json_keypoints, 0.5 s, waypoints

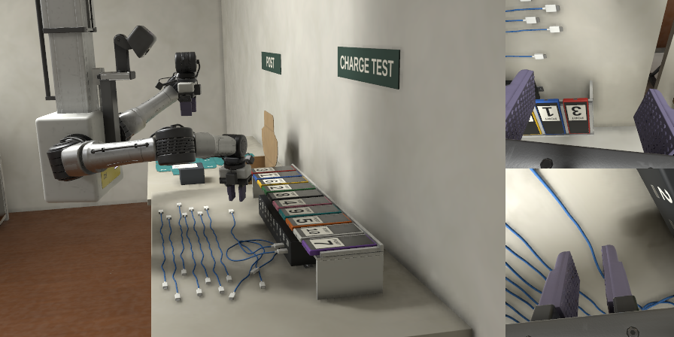R 518 -51 96, 3 10 -99, 97 -25 0, 25. L 330 207 347, 0 0 -100, 0 100 0, 94. Base. Camera 685 -1866 613, -6 97 -23, 100 5 -3
{"right": {"points": [514.6, -63.4, 215.1, 496.4, -45.4, 95.8, 539.7, -56.8, 95.9]}, "left": {"points": [330.3, 206.7, 467.4, 330.2, 263.7, 347.4, 330.3, 149.7, 347.4]}, "base": [0.0, 0.0, 0.000]}

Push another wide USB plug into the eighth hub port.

{"right": {"points": [486.0, 67.6, 205.1, 461.4, 75.5, 85.8, 505.1, 85.1, 85.8]}, "left": {"points": [330.3, 206.8, 467.3, 330.2, 263.7, 347.2, 330.3, 149.7, 347.3]}}
